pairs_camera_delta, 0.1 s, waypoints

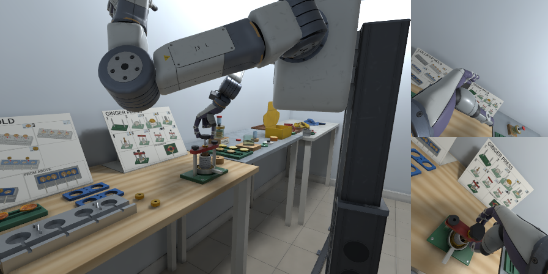R 0 -7 1027, 0 98 19, -84 -10 53, 51, tips 15 14 125, 24 80 125, 6 79 125, -10 40 66, -21 40 60. L -215 -393 755, 17 16 97, 99 -5 -16, 96, tips 15 12 123, 21 -106 124, 4 -106 125, -13 -107 122, -28 -104 102. Base. Camera 368, 1 -98 -19

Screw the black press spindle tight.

R: rotation rx=-0.1 ry=-28.6 rz=-5.1 grip=-7 thumb thumb_x=+0 thumb_y=+5 thumb_z=+0 index index_x=+0 index_y=-5 index_z=+0 middle middle_x=+0 middle_y=-5 middle_z=+0 ring ring_x=+0 ring_y=+0 ring_z=+0 little little_x=+0 little_y=+0 little_z=+0 | L: position x=+1 y=+0 z=+1 | base forward=+0 left=+0 turn_left=+0.0
